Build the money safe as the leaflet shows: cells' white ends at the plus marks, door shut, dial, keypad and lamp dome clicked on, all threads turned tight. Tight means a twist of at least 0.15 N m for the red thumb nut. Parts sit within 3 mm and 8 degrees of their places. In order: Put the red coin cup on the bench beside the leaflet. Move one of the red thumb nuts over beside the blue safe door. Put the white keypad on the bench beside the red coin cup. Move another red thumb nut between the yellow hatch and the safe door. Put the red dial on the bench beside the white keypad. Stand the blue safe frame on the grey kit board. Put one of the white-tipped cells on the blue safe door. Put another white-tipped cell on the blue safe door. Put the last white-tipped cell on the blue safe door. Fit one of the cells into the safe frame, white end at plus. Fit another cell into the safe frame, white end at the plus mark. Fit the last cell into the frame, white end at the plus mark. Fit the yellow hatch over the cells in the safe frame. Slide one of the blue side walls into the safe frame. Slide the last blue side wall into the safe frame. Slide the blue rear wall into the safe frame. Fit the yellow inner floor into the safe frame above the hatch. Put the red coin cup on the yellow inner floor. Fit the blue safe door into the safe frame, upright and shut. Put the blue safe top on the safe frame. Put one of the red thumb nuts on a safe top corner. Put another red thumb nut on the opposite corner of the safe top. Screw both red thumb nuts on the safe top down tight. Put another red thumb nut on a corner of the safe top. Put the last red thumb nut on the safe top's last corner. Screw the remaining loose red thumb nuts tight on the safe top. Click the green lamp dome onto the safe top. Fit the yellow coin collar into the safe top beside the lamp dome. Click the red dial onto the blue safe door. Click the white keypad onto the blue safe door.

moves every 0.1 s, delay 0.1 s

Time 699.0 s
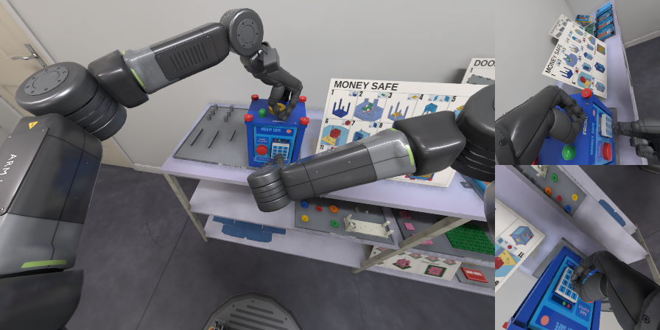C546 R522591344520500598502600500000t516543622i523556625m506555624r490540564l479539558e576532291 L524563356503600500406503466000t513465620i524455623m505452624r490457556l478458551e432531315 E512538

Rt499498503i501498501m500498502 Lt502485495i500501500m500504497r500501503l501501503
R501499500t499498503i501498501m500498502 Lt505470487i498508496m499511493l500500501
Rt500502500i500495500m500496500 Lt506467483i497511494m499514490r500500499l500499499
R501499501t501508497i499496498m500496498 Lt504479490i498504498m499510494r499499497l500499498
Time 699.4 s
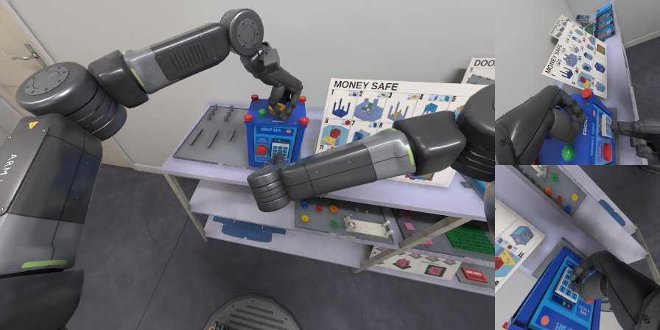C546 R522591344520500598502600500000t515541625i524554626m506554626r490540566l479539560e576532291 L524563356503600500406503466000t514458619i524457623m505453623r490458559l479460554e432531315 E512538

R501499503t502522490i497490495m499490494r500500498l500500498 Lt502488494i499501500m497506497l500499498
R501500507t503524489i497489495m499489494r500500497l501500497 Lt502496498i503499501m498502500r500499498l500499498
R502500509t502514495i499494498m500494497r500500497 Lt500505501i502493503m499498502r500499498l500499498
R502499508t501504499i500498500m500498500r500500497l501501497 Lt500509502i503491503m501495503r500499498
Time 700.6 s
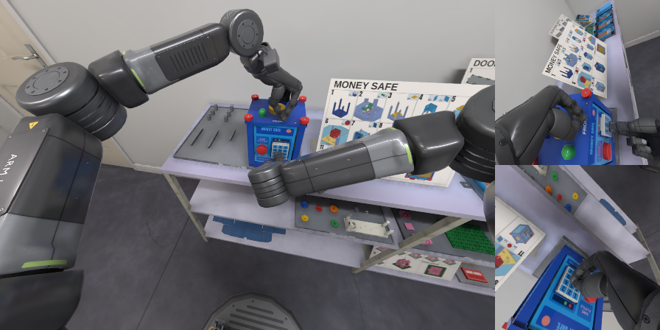C546 R523591346520500598502600500000t515548622i523551625m506549624r491541557l479541552e577532291 L524563356503600500406503466000t515458620i524457623m507454623r490458559l478459553e432531315 E512538

R499499492l500501499 L499500500t502495497i502499500m498501499r500499498l500499498e501496499
R499499494t506533479i496481490r499501499 L500495498t500504501i502494503m499497502r500499498l500499498
Rr500502499 L500492498t500509502i502493503m500496502l500499498
Rt504529483i497484492m498487492r500501499l500501499 L500491498r500500501l500501501
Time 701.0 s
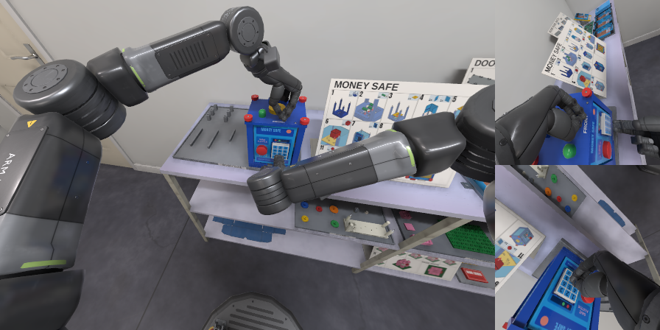C547 R522591342520500598502600500000t515549622i523551625m506549624r490542556l478542551e576532290 L523563356502600500406501466000t514457619i525453624m504452624r490457556l478458551e432530314 E512538

Rt503522488i498488495m499491495r500501498l500501498 Lt500497499i499503499m500502499r500501503l501502503
Rt501514492i500491496m498494497r500501498 L501497498t503478492i496511495m500511494
Rt500506496i502494498m498499499r500501498l500501498 L501499499t505466483i494518491m499517489l501500501
Rt499496500i501500501m500503502 Li495514492r499500499
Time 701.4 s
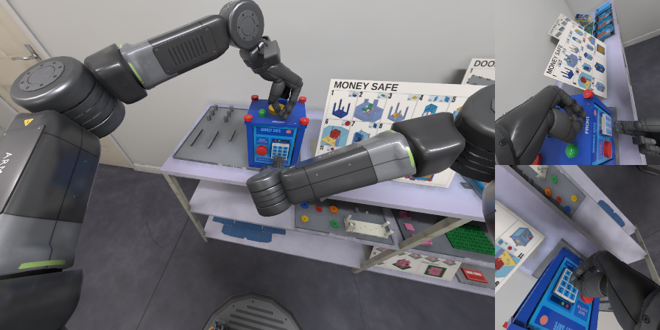C546 R522591342520500598502600500000t515549622i524552625m504549624r490543554l478543549e576532290 L523561356502600500406501466000t515458619i525453625m503453624r490458558l479460553e432529314 E512538

Rt499496500r500500501l501499502 Lt503485492i497511495m501507495r499499497l500499498
Rr500499504l501498504 Lt501493496i501510496m499504498
Rr500499505l501498504 Lt499501499i500505498m499500500l500499498
Rr500499504l501498503 L500500499t498509502i499497501m499496502r500499498l500499498
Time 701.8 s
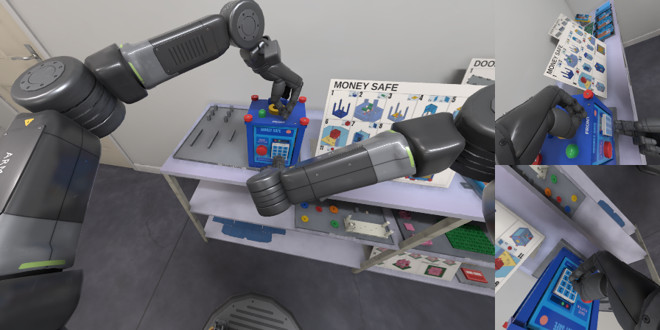C546 R522591342520500598502600500000t515546622i525553627m504551625r490543555l478542550e576532290 L523561356502600500406501466000t517452618i526453624m505456622r490457556l478459551e432529314 E512538

Rl501499502 Lt498513504i500495502m501494504
Rt499500500i499499499r500499502 Lr500500501l500501501
Rl500500501 Lr500501503l501501503
Lt500494499i498505499m500503498r500502505l501502504
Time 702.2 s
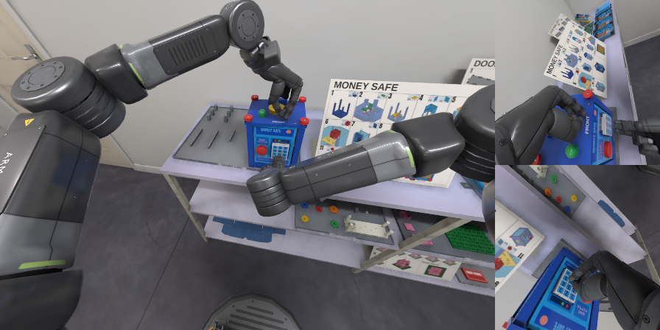C546 R522592342520500598502600500000t515545622i525552626m504551626r490542560l479540554e576532290 L523561356502600500406501466000t515462620i526448626m505451625r490456555l478458550e432529314 E512538

Rm501500500 Lt503477491i496513495m500511493l501501503
R500499491 L500491499t500503502i499499500m501498500r500502508l501502507
R498498479 L499478499t499506503i501493502m501494502r500501504l500501504
R499497472t499499501r500500501l501500501 L500470498t500508503i501487503m500488502
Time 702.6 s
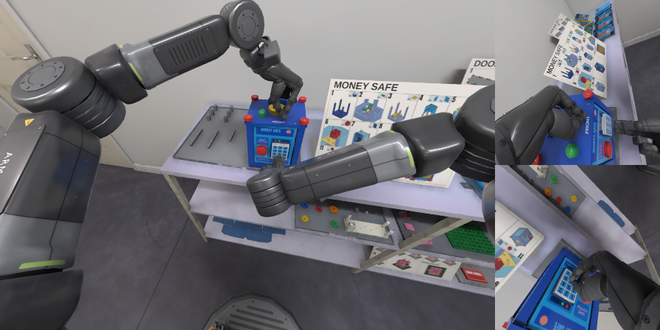C546 R522592341520500598502600500000t515545622i525552626m505551626r490541560l478540554e576532290 L523560356502600500406501466000t514458620i525454624m505453624r490459561l479460555e432529314 E512538

R502496474t498496501i500501500m500502500r500500502l501499502 L500471498t500502502i502487503m500494501r500500502l500500502
R507495479500501500500t498488501i500507500m500509500r500501503l500499504e503493497 L500475498t501504501i501489501m500492500
R509494482t498488502i501508501m500508501r500501503l500499504 L500477499t500501501i500489502m501498500
R509494482t500491501i499506500m500507500r500500502l500500502 L500477499t501505500i499494498m501495499r500500501
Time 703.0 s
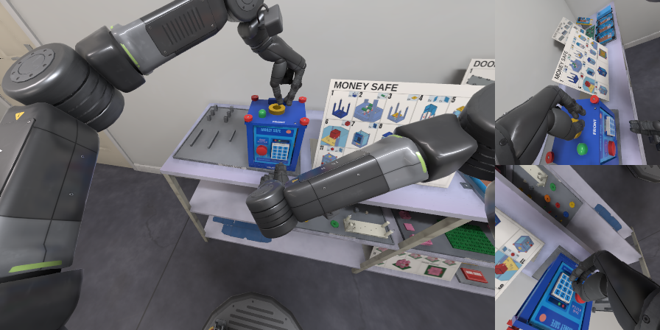C546 R522591332520500598502600500000t514541623i525554626m505554626r490541562l479539557e576530290 L523550356502600500406502466007t514465624i525443628m505442626r490460565l478461559e435525313 E512538

R508494481t501495501i499505500m500504500l500500502 L500477499t500502500i499497499m500498500
R508494481t501494500i499505499m501506499r500499501l500500501 L500476499t500504500i499497498m500495500
R508494481m501504500 L500476499t500502501i500498499m500497500e509487495
R507494483t501495500i500505500m501505500r500499501 L500479499t501505501i500496499m500494500
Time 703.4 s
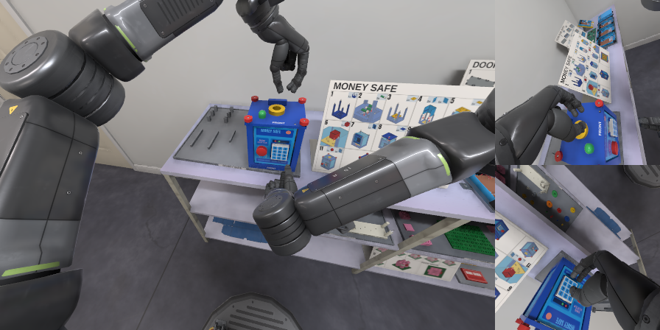C546 R526589325520500598502600500016t514531624i524562626m505562626r490541565l478539560e578528289 L523542356502600500406501466017t514469624i524437626m506438626r490460566l479461559e437521312 E512538

R506495486t501498500i500503500m500502500 L500483499t501502501i500498500m500498500
R504496490t501496501i500504500m500504500 L500488498t500505500i500496500m500496500
R502498494i500503500 L500492499i500497500
R501498497
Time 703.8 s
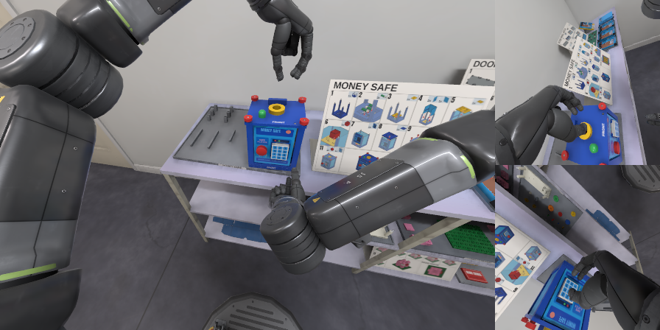C546 R528587320520500598502600500026t515526624i524567625m506567626r490540566l478539560e580527288 L523535356502600500406501466025t515473625i524433626m506433626r490460566l479461559e440517310 E512538

Lt500501500m500499500
hold
hold
hold
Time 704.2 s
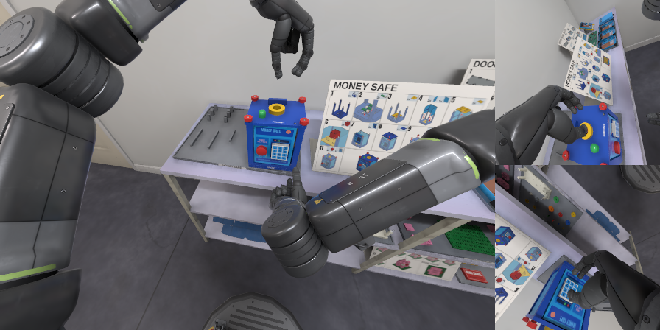C546 R528587319520500598502600500030t515524625i524569625m506569626r490540566l478539560e580527287 L523534356502600500406501466030t515476625i524431625m506431625r490460566l479461559e440517310 E512538

hold
hold
hold
hold
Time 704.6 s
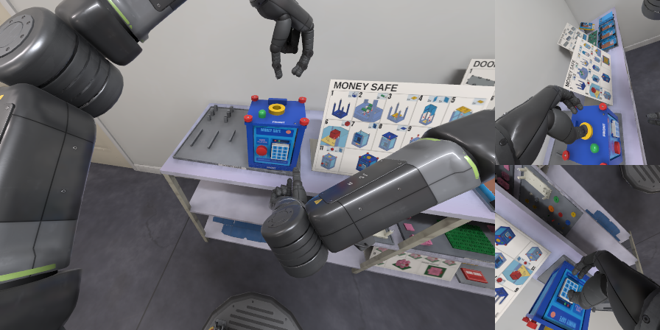C546 R528587319520500598502600500030t515524625i524569625m506569626r490540566l478539560e580527287 L523534356502600500406501466030t515476625i524431625m506431625r490460566l479461559e440517310 E512538

hold
hold
hold
hold
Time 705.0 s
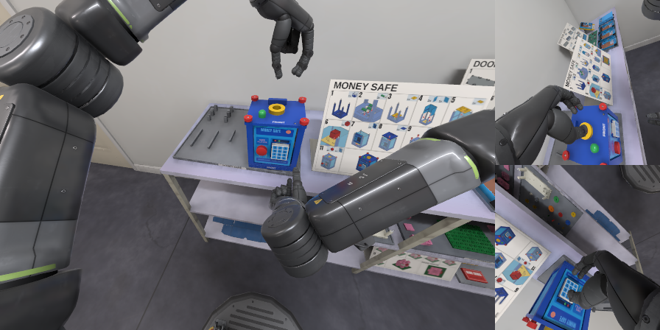C546 R528587319520500598502600500030t515524625i524569625m506569626r490540566l478539560e580527287 L523534356502600500406501466030t515476625i524431625m506431625r490460566l479461559e440517310 E512538

done
